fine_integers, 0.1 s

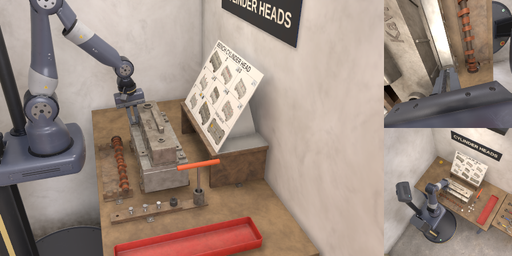R 380 28 126, 9 -1 -100, -100 -3 -9, 12. Base. Camera 261 -1239 793, 24 84 -49, 96 -28 -1
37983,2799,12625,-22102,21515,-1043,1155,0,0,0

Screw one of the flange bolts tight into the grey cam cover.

38005,2747,12608,-15804,26185,-798,43,1,-3,0
